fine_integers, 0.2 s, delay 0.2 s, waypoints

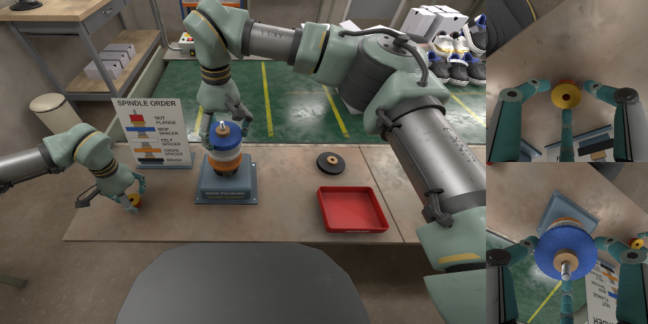R 511 56 1013, 0 0 -100, -1 100 0, 92, tips 0 -56 147, 47 27 146, -45 25 146. L 426 342 817, 0 0 -100, 0 100 0, 59, tips 0 37 146, 33 -19 147, -32 -19 146. Base. Head 0 50. Camera 103 3 1384, 64 0 -77, 0 -100 0
51106,5634,101295,-140,31393,-29,9185,0,-5646,14676,4658,2652,14636,-4508,2535,14635,42558,34185,81716,-30,31398,-73,5893,0,3742,14639,3310,-1860,14678,-3191,-1875,14623,0,0,0,-5,8733

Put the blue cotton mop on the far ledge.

51148,5456,102159,7,31433,3,7685,0,-4312,14607,2404,1347,14252,-2379,1344,14255,42564,34180,82450,-25,31399,-8,5850,0,3757,14635,3346,-1875,14673,-3202,-1867,14616,29,4,-2,1,8708
